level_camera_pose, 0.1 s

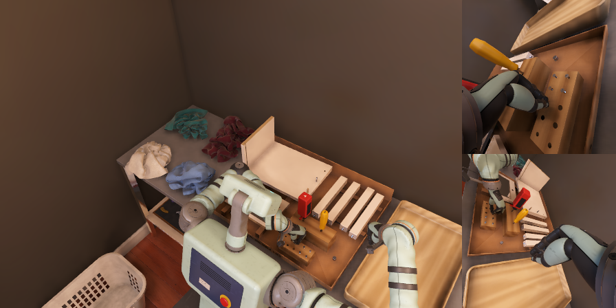R 364 1073 660, 0 100 0, -8 0 100, 0, tips 10 35 104, 17 41 105, 4 42 105. L 153 1308 824, 0 100 0, -97 0 -24, 0, tips 13 -32 105, 17 -38 104, 3 -45 106. Base. Camera 1373, -6 69 72, 100 9 0
R591768415500600500492500600000t500500500i500500500m500500500 L538827456500600500403500476000t500500500i500500500m500500500 B500500500

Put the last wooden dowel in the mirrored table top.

Rt500502499i501498500m500498499 L537824457t501494498i500497501m501504498
